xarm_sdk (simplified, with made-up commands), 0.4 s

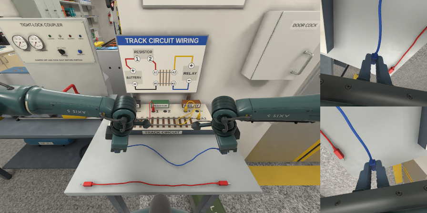R 393 -240 908, 4 -31 -95, 99 -8 7, 12. L 396 162 910, 7 31 -95, -98 -15 -12, 12. Base. Head 0 37. Camera 116 0 1318, 80 0 -60, 0 -100 0
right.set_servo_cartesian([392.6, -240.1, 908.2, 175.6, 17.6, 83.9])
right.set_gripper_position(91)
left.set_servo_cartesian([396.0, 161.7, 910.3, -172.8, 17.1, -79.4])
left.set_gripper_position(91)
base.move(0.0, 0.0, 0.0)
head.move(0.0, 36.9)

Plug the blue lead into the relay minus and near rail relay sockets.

right.set_servo_cartesian([432.6, -243.3, 947.0, 173.5, 3.5, 78.8])
right.set_gripper_position(0)
left.set_servo_cartesian([418.9, 84.8, 941.3, -169.9, 1.5, -72.2])
left.set_gripper_position(0)
